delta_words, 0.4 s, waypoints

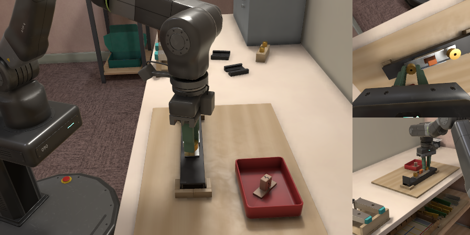R 7 410 555, 0 100 0, 31 0 95, 24. Camera 482, -3 53 85, 100 6 0

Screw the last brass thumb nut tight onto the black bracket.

R down 1 tipaway 0 open 11
